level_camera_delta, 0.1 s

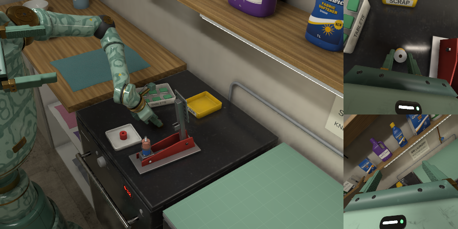R -246 365 634, 92 8 39, 33 37 -87, 110. L -50 933 1107, 52 81 26, 42 2 -91, 33. Base. Camera 973, 1 63 78, 100 -1 0

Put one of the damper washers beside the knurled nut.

R500500500 L508509505500500500467 B500500500
